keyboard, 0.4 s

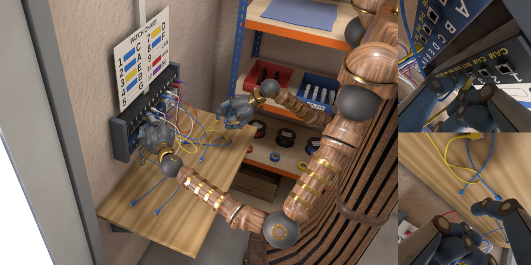R 171 1080 1306, -60 79 14, -29 -6 -96, 0, tips 0 20 149, 27 0 179, 0 -24 106, -27 0 179. L -153 938 1125, -38 5 92, -92 6 -38, 0, tips 0 -21 146, 13 0 181, 0 24 105, -13 0 182. Base. Camera 1254, 3 66 75, 100 -5 0

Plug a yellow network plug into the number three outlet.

R> thumb 0 1 -1 L> d1 r2 w1 q2
